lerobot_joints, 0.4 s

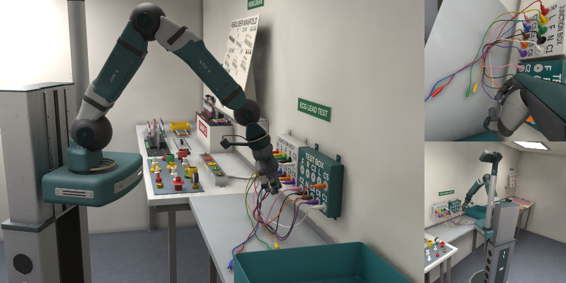R joints -10 23 115 18 -73, 563 58 170, 25 -54 -80, 32 83 -46, 12, tips 18 28 106, 17 66 108, 7 44 74. Torso joints 673. Base. Camera 652 -1091 575, -21 95 -22, 98 22 0
{"j1.pos": -9.7, "j2.pos": 23.4, "j3.pos": 114.5, "j4.pos": 18.4, "j5.pos": -72.7, "grip.pos": 12, "thumb_x.pos": 17.5, "thumb_y.pos": 28.3, "thumb_z.pos": 106.2, "index_x.pos": 17.4, "index_y.pos": 66.0, "index_z.pos": 108.0, "middle_x.pos": 6.5, "middle_y.pos": 44.1, "middle_z.pos": 73.7, "t1.pos": 672.9, "forward.pos": 0.0, "left.pos": 0.0, "turn_left.pos": 0.0}

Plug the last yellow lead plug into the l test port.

{"j1.pos": -8.3, "j2.pos": 23.0, "j3.pos": 121.7, "j4.pos": 6.1, "j5.pos": -58.0, "grip.pos": 12, "thumb_x.pos": 17.7, "thumb_y.pos": 27.9, "thumb_z.pos": 107.0, "index_x.pos": 17.2, "index_y.pos": 65.6, "index_z.pos": 108.1, "middle_x.pos": 6.5, "middle_y.pos": 44.3, "middle_z.pos": 73.9, "t1.pos": 672.8, "forward.pos": 0.0, "left.pos": 0.0, "turn_left.pos": 0.0}
